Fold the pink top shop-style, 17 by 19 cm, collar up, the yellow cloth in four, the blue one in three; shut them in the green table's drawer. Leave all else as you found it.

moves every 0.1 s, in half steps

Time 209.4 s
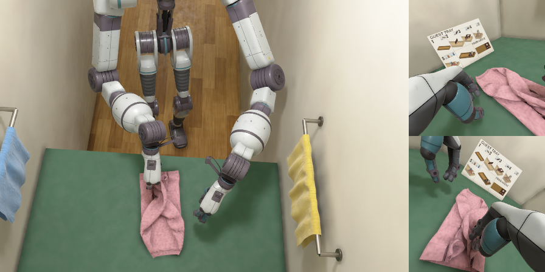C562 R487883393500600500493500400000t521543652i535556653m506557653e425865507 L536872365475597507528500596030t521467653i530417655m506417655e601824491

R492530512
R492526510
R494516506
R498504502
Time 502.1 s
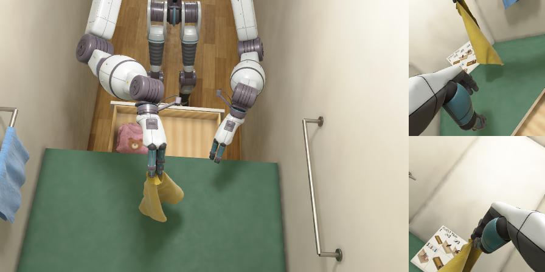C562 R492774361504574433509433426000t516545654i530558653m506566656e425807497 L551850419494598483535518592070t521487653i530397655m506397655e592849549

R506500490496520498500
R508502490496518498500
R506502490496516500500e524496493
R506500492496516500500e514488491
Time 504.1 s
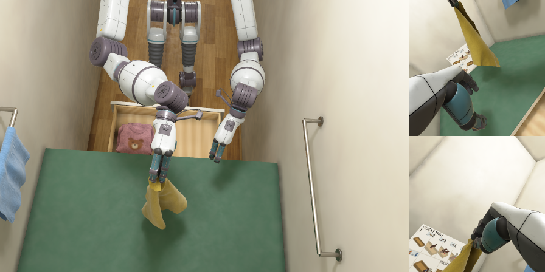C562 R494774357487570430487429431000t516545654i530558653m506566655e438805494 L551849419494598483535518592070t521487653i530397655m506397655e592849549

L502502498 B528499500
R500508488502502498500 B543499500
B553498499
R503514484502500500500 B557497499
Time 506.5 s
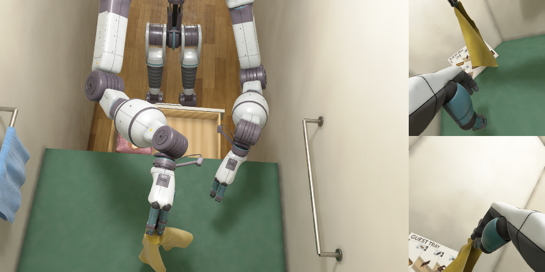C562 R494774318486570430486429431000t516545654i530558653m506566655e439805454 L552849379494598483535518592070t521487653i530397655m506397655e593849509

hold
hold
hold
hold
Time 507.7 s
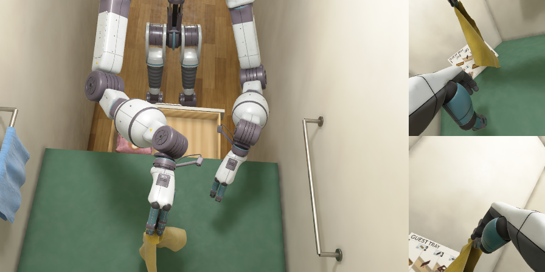C562 R494774317486570430486429431000t516545654i530558653m506566655e439805454 L552849379494598483535518592070t521487653i530397655m506397655e593849510

hold
hold
hold
hold
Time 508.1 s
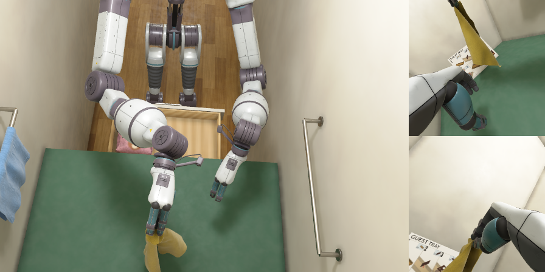C562 R494775317486570430486429431000t516545654i530558653m506566655e439805454 L552849379494598483535518592070t521487653i530397655m506397655e593849510

hold
hold
hold
hold
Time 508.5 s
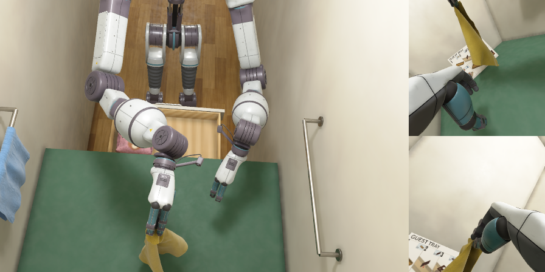C562 R494774317486570430486429431000t516545654i530558653m506566655e439805454 L552849379494598483535518592070t521487653i530397655m506397655e593849510

hold
hold
hold
hold
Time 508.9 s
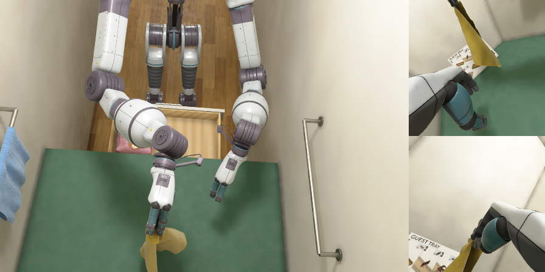C562 R494774317486570430486429431000t516545654i530558653m506566655e439805454 L552849379494598483535518592070t521487653i530397655m506397655e593849510

hold
hold
hold
hold
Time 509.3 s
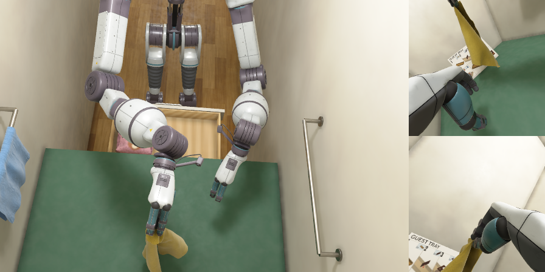C562 R494774317486570430486429431000t516545654i530558653m506566655e439805454 L552849379494598483535518592070t521487653i530397655m506397655e593849510

hold
hold
hold
R500496500e512506502
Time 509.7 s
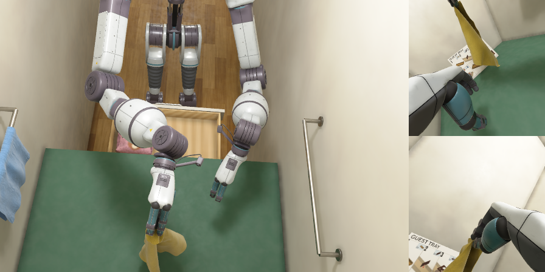C562 R494774317486570430486429431000t516545654i530558653m506566655e439805454 L552849379494598483535518592070t521487653i530397655m506397655e593849510

R500490500e532520507
R500492502498500500500e546530512
Re551532516
R500500500e555530516
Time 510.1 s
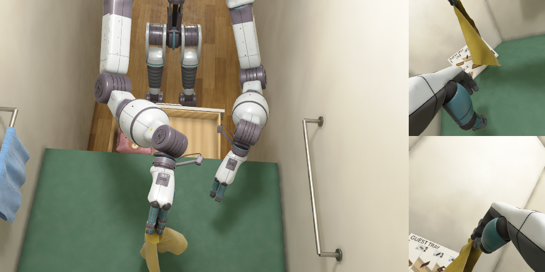C562 R494774318487570430487429431000t516545654i530558653m506566655e447811457 L552849379494598483535518592070t521487653i530397655m506397655e593849510

Re546520512
hold
hold
hold
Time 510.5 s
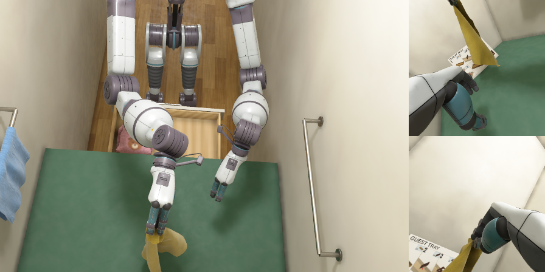C562 R495773318487570430487428431000t516545654i530558653m506565655e453813458 L552849379494598483535518592070t521487653i530397655m506397655e593849509

hold
hold
R500500500
hold
hold
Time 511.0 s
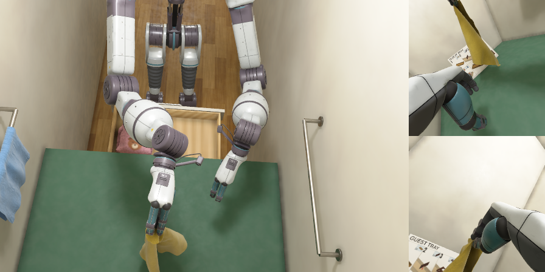C562 R494773318487570430486428432000t516545654i530558653m506565655e453813459 L552849379494598483535518592070t521487653i530397655m506397655e593849510

hold
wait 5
R500512502502500500500e486500499
R498526506504500500500e468498499
R496532508e458498498
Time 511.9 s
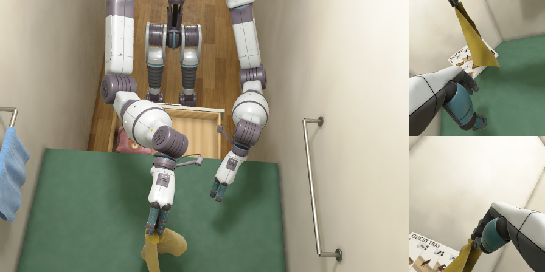C562 R494776318486571431487429431000t516545654i530558653m506566655e449813458 L552849379494598483535518592070t521487653i530397655m506397655e593849510

R496528508504500498500e456494498
R498530510e458492496
R498528510504500498500e460494498
R498528512e474502503
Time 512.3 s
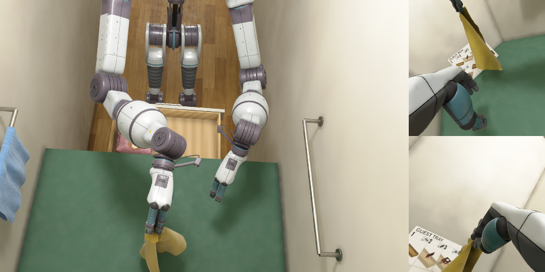C562 R493783320487572432486431429000t516545654i530558653m506566655e440812458 L552849379494598483535518592070t521487653i530397655m506397655e593849510

R497526514504500500500
R495524518504500500500
R495526522504500498500
R493528524504500498500e499530518
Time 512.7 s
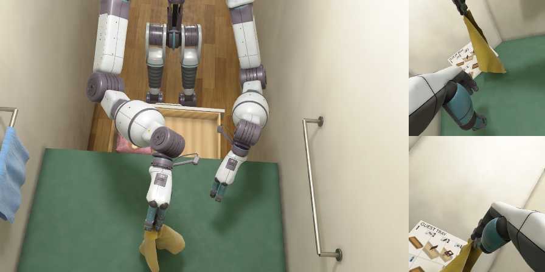C562 R493789324487574434486433427000t516545654i530558653m506566656e438816461 L552849379494598483535518592070t521487653i530397655m506397655e593849510

R493524526504500498500e501532520
R493526528504500500500
R493524530504500500500
R493526532
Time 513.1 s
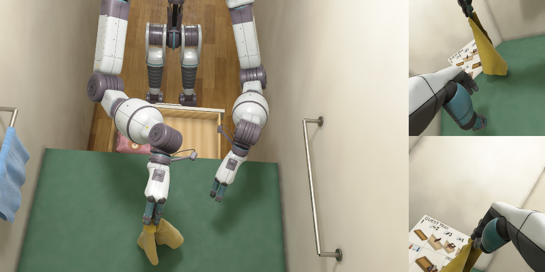C562 R491794330488576436486435426000t516545654i530558653m506566656e436822465 L552849379494598483535518592070t521487653i530397655m506397655e593849509

R491526534504502498500
R491528536
R491528536504500500500
R493532536506500500500
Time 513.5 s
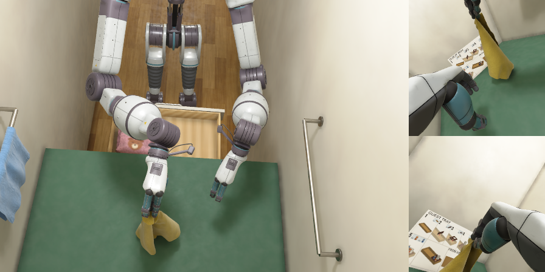C562 R489799337488577437485436424000t516545654i530558653m506566656e433828470 L552849379494598483535518592070t521487653i530397655m506397655e593849510

R493532536
R493532534504500500500e479520523
R491536534506500498500
R491534534506500498500
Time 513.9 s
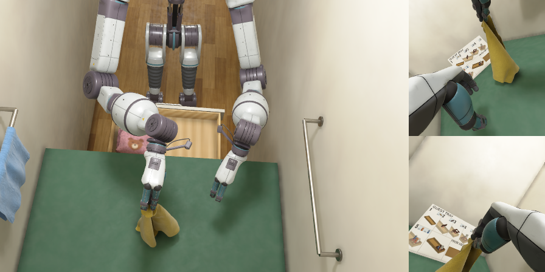C562 R488807345488579440485439422000t516545654i530558653m506566656e429833476 L552849379494598483535518592070t521487653i530397655m506397655e593849510

R493538536506498500500
R491536536506498500500
R491536536
R490538538504500498500
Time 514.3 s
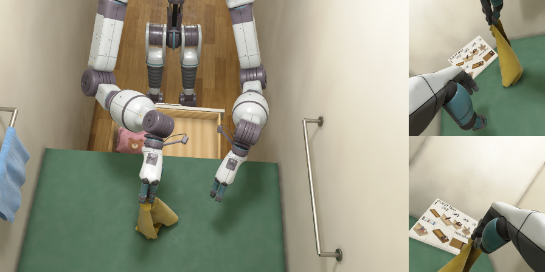C562 R485815354489581443485442420000t516545654i530558653m506566656e425839482 L552849379494598483535518592070t521487653i530397655m506397655e593849510

R492542538506500498500
R492540538506500498500e479518529
R490540538506500500500
R490542538506498500500
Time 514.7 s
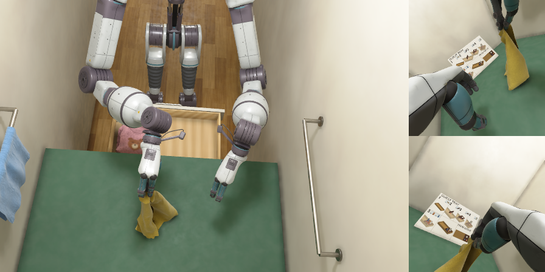C562 R484824362490584446485445418000t516545654i530558653m506566656e421844489 L552849379494598483535518592070t521487653i530397655m506397655e593849510

R490542538506498498500
R490540538506500498500
R490540538506500500500
R490540538506500500500
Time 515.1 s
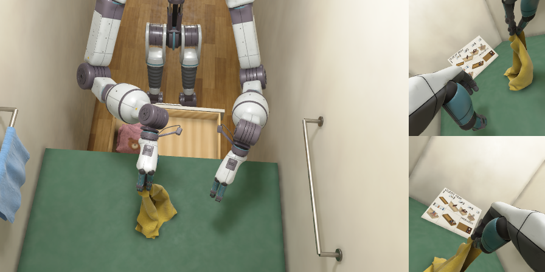C562 R482832370491585449485448416000t516545654i530558653m506566656e417848497 L552849379494598483535518592070t521487653i530397655m506397655e593849510

R490540538506500498500
R492540538504498498500e479514533
R493540536504498500500e477512533
R490540538506500500500e481512533
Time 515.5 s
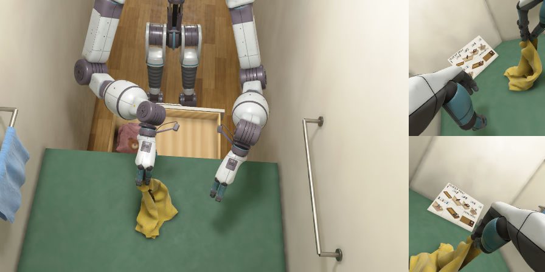C562 R480843379492587452486451414000t516545654i530558653m506566656e413852505 L552850379494598483535518592070t521487653i530397655m506397655e593850510

R491536536506500498500
R493538536
R491538536504498500500
R491536534504498500500
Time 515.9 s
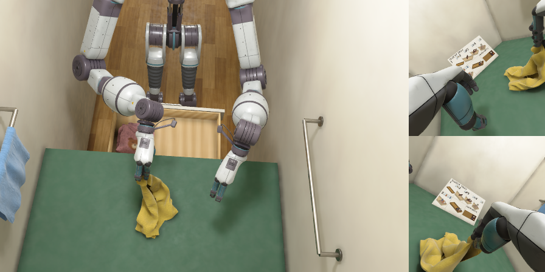C562 R478851387493589455486454412000t516545654i530558653m506566656e409854513 L552849379494598483535518592070t521487653i530397655m506397655e593849510

R491536534504498500500
R493536534504500500500
R493536532504500500500e481504531
R493532532504498498500
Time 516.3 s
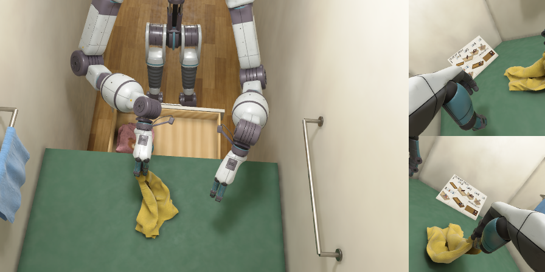C562 R476859395494590457487457411000t516545654i530558653m506566656e405856521 L552849379494598483535518592070t521487653i530397655m506397655e593849510

R493530530504498498500
R493534530504500500500
R493532530504500500500
R493530528
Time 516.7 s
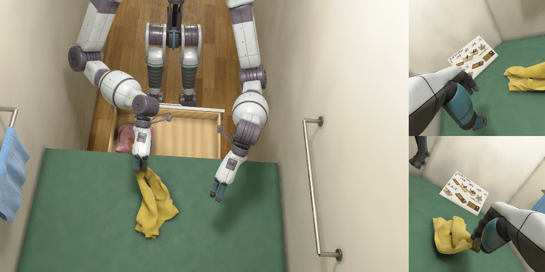C562 R475865401494591459488459410000t516545654i530558653m506566656e402857528 L552849379494598483535518592070t521487653i530397655m506397655e593849510

R493528526504498500500
R493528528504498500500
R493526526e483500523
R495526526504500500500
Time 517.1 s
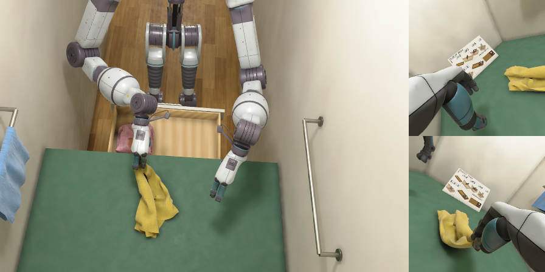C562 R473872407495592461489461409000t516545654i530558653m506566656e399857533 L552849379494598483535518592070t521487653i530397655m506397655e593849510

R495526524
R495524522502498498500
R493526524502498498500
R493524522504500500500
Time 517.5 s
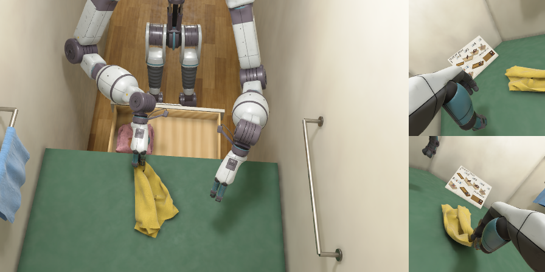C562 R472877413496593463489463408000t516545654i530558653m506566656e396857539 L552849379494598483535518592070t521487653i530397655m506397655e593849509

R495522522
R495522522502500500500
R495522522502498500500
R495522522
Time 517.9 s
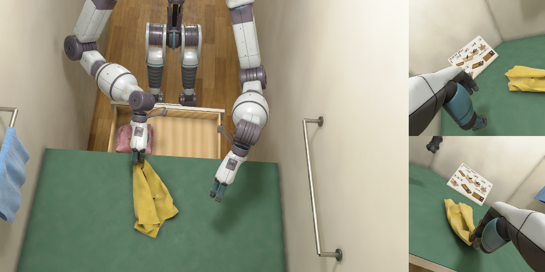C562 R471882417496593464490464407000t516545653i530559653m506566656e395858543 L552849379494598483535518592070t521487653i530397655m506397655e593849509

R495520520502500498500
R498512512502500498500e490496506
Re492496498
hold
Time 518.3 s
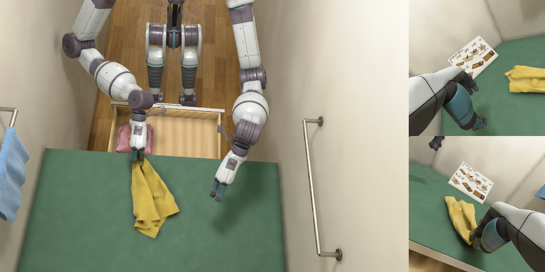C562 R470885420497594465490465407000t516545653i530559653m506566656e393857546 L552849379494598483535518592070t521487653i530397655m506397655e593850509

hold
R500500500
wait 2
R498496502
R498496504
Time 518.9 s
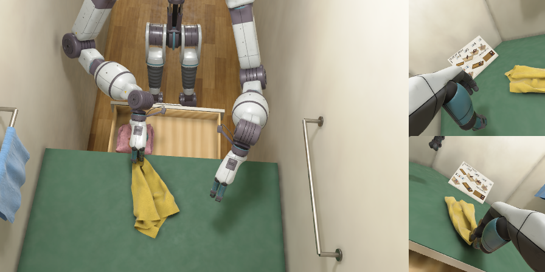C562 R470885420497594465490465407000t516545653i530559653m506566656e393857546 L552849379494598483535518592070t521487653i530397655m506397655e593850509

hold
hold
hold
L488500496500504500500t500496500i500502500m500502500
L476506493502508498500t500493500i500505500m500505500
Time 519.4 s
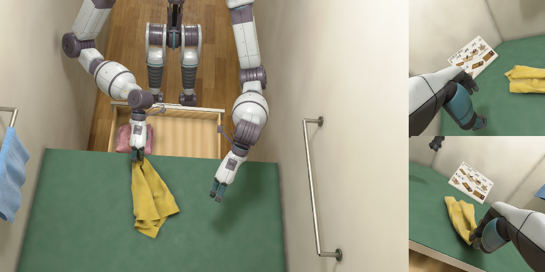C562 R470884421497594465490465407000t516545653i530559653m506566656e393857546 L551849379493598483536518591069t521487653i530397655m506397655e592849509

L468512491502510498500
L468518491502512498500i500505500m500505500
L466518491504512496500t500495500m500501500
L464518491504514496500t500501500i500501500m500501500
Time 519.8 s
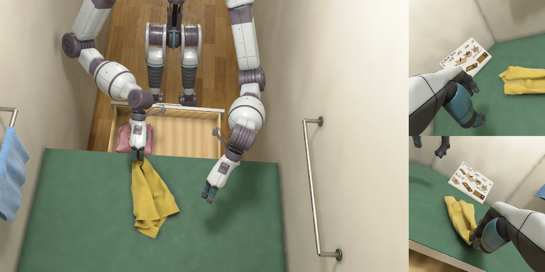C562 R470884421497594466490465407000t516545653i530559653m506566656e393857546 L545852377494599486543516589058t521481653i530403655m506403655e590848505

L458522490504516498500t500499500i500502500m500501500
L456524490504516498500t500501500i500501500
L452524488504516496500
L450524488504516496500
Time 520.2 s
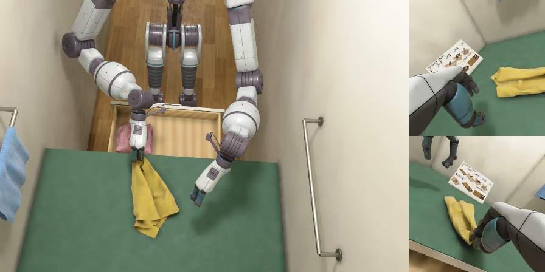C562 R470884421496594465490465407000t516545653i530559653m506566656e393857546 L535858375495599490555511583056t521480653i530404655m506404655e587846500

L450526488504518496500
L450524488504518498500
L452526488504516498500
L454524488504516496500e487478469
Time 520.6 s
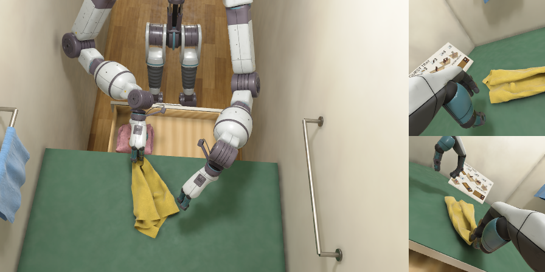C562 R470884421496594465490465407000t516545653i530559653m506566656e393857546 L525863373496600494564507576056t521480653i530404655m506404655e581843494

L456522490504516496500e499470468
L462518490504514498500e495474472
L466520493504512498500e485484477
L466520493504512498500e493482476
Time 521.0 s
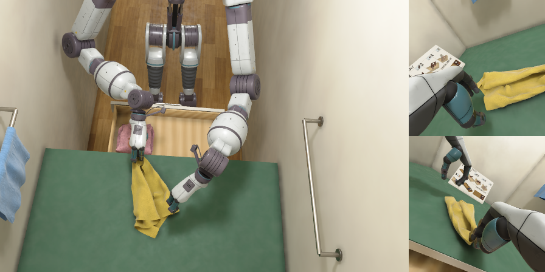C562 R470884421497594465490465407000t516545653i530559653m506566656e393857546 L516867371499600497573503568056t521480653i530404655m506404655e580837488

L468514491502510498500e503474474
L476510491502510500500e499478478
L486506495
L494506502
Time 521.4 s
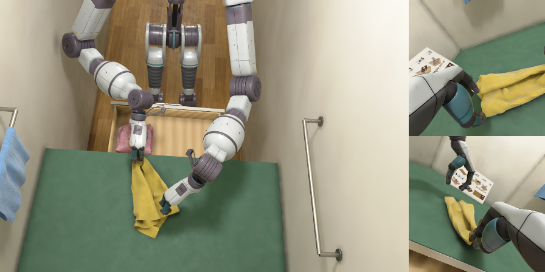C562 R470885421497594466490465407000t516545653i530559653m506566656e393857546 L510871369500600500578500563056t521480653i530404655m506404655e579833483

hold
hold
Li500501500
L496506500500502498500t500499500
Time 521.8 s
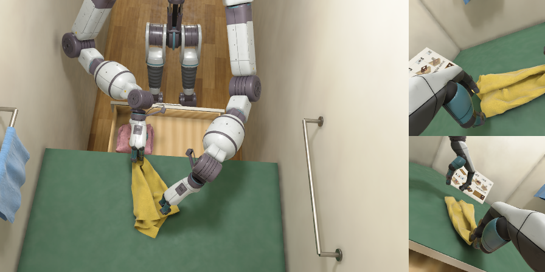C562 R470884421497594465490465407000t516545653i530559653m506566656e393857546 L510871369499600500578501563056t521480653i530404655m506404655e579834483

L490512502500504498500t500495500i500504500m500502500
L486516501500506500500t500499500i500501500m499500500
L486518503500506500500t500496500i500503500m500502500
L486520503500508500500t500501500i500499500m500501500
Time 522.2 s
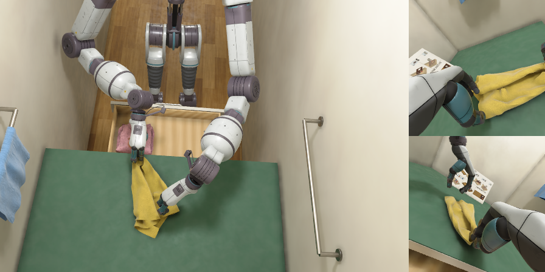C562 R470884421497594465490465407000t516545653i530559653m506566656e393857546 L508874369500600500580500560051t521477653i530407655m506405655e577834483

L484522501500508500500m500501500
L486524501500508500500
L490526502500508500500
L496528500500508500500
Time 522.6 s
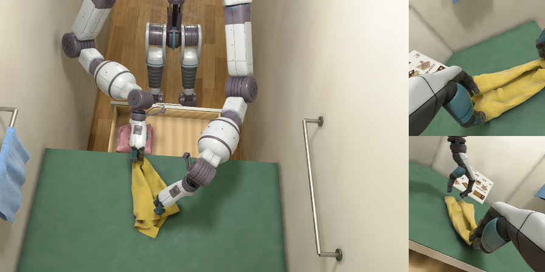C562 R470884421497594465490465407000t516545653i530559653m506566656e393857546 L505879370500600500584500554052t521478653i530406655m506406654e575834483

L500528500
L500526500
L500526500
L500524500
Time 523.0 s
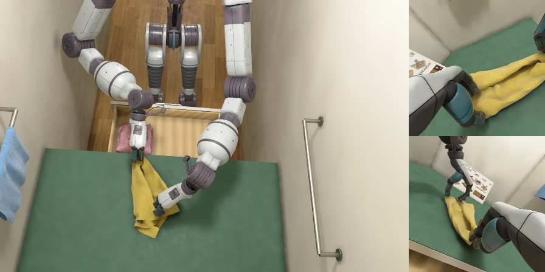C562 R470884421497594465490465407000t516545653i530559653m506566656e393857546 L505885370500600500585500553052t521478653i530406655m506406654e573835483

L500522500
L500520500
L500518500
hold
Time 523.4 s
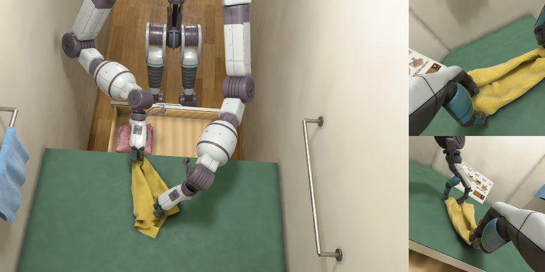C562 R470884421497594465490465407000t516545653i530559653m506566656e393857546 L505890370500600500585500553052t521478653i530406655m506406654e572835483

hold
hold
hold
Lt500499500i500502500m500502500
Lt500495500i500506500m500505500
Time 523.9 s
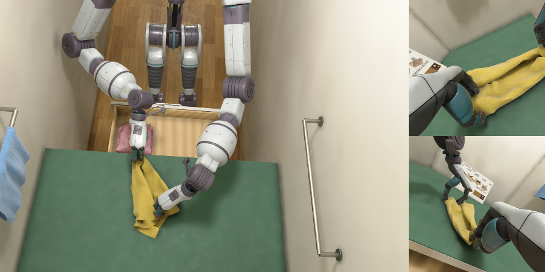C562 R470884421497594465490465407000t516545653i530559653m506566656e393857546 L505890370500600500585500553052t521478653i530406655m506406654e572835484

Lm500505500
Li500506500m500505500
Lt500497500i500506500m500505500
Lt500497500i500506500m500505500
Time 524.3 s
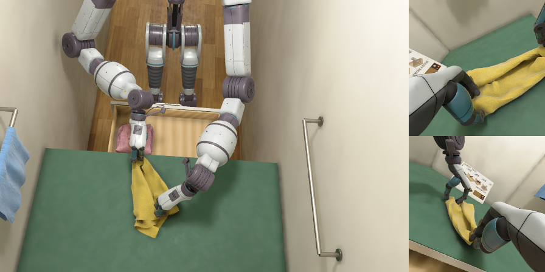C562 R470884421497594465490465407000t516545653i530559653m506566656e393857546 L505890370500600500585500553040t521473653i530414655m506412654e572835483

Lt500496500i500506500m500505500
Lt500496500i500506500m500505500
Lt500496500i500506500m500505500
Lt500496500i500506500m500505500
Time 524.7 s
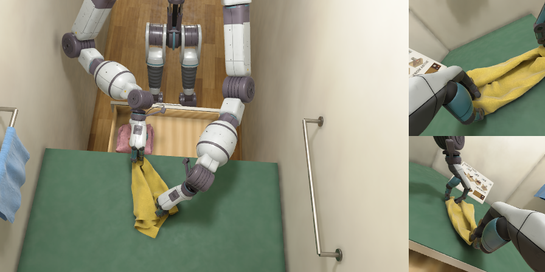C562 R470884421497594465490465407000t516545653i530559653m506566656e393857546 L505890370500600500585500553028t522469653i530422655m506419655e572835483

Lt500496500i500506500m500505500
Lt500496500i500506500m500505500
Lt500495500i500507500m500505500
L500502500t500495500i500507499m500505500
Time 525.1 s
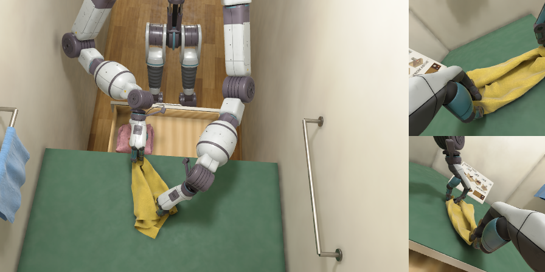C562 R470884421497594465490465407000t516545653i530559653m506566656e393857546 L505890370500600500585500553019t522465653i530427655m506424655e572835483

Lt500495500i500507499m500505500
Lt500495500i500507500m500505500
Lt500495500m500505500
Lt500494500i500505499m500506500
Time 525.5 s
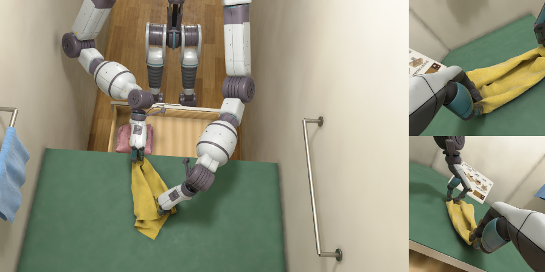C562 R470884421497594465490465407000t516545653i530559653m506566656e393857546 L505890370500600500585500553005t522459653i530436655m506431655e572835483

Lt500494500m500506500
Lt500494499m500506499
Lt500493499m500505499
Lt500497499m500501499
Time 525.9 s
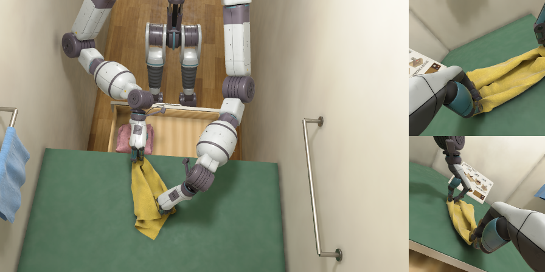C562 R470884421497594465490465407000t516545653i530559653m506566656e393857546 L505890370500600500585500553000t521456654i530436655m506437655e572835483

Lt501488496i499508497m500503498
Lt502479493i499514495m501506497
Lt503472489i499519492m501509496
hold
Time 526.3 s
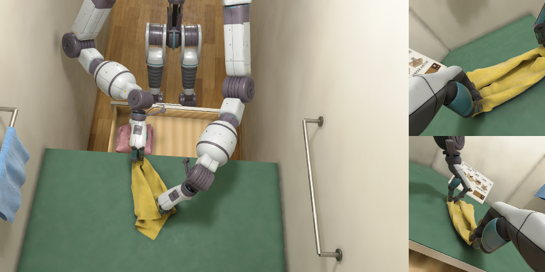C562 R470884421497594465490465407000t516545653i530559653m506566656e393857546 L504890370500600500585500553000t522454653i532437655m506438654e572835483

hold
hold
Li492516493
hold
